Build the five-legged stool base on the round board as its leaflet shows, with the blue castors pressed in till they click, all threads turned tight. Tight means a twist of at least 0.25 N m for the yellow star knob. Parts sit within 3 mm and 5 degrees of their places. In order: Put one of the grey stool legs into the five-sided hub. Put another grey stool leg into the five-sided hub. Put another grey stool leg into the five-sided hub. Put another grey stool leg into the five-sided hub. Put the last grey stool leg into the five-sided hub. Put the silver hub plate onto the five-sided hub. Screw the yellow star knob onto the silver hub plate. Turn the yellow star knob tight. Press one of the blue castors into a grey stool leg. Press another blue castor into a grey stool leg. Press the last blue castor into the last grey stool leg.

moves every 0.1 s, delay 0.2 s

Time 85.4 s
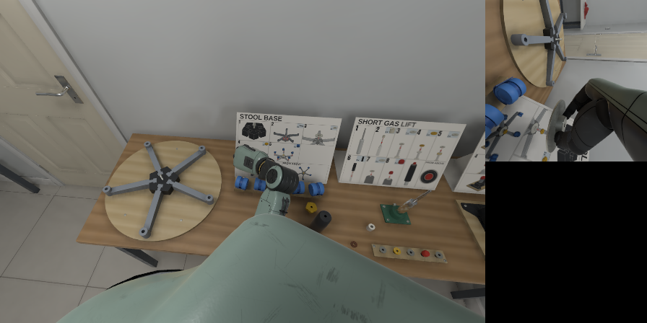C554 R511669372521561576404499528017t520531648i520579650m508554575r486551567e498668252 E439554

R457510498500488500500
R451511498500486500500
R450510498500485500500
R450511498500485500500
R449511498500485501500
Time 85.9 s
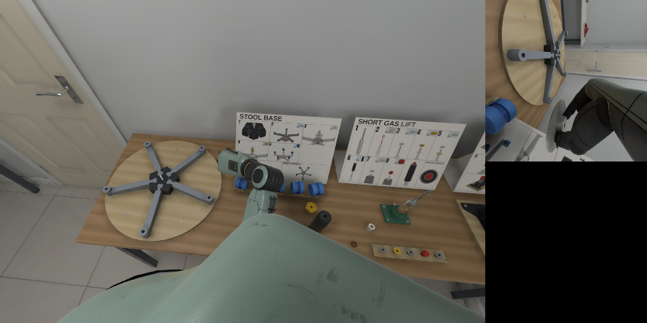C554 R489674371506561579400500508017t520531648i520579650m508554575r486551567e495669251 E439554

R449511498500485501500
R449511498500485500500
R448511498500484500500
R449510499500484501500
R450511499500485501500
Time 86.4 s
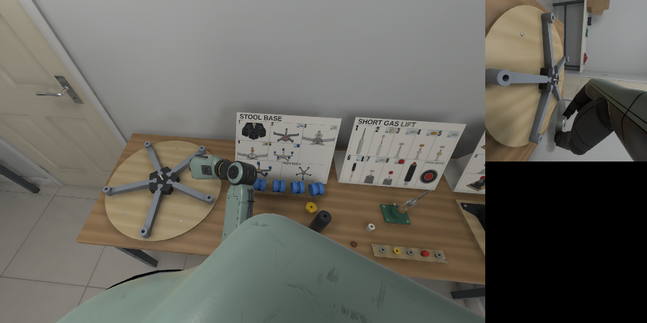C554 R460680371485561577402500480017t520531648i520579650m508554575r486551567e492668255 E439554

R449511499500485500500
R449511499500485500500
R449510499500485501500
R454512499500486501500
R461513500500488500500
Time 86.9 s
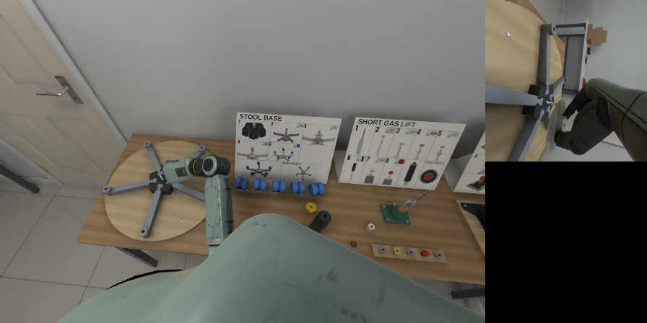C554 R431687370464561570411501454017t520531648i520579650m508554575r486551567e487666265 E439554

R475511500500492500500
R488508500500496501500
R496505499
hold
hold
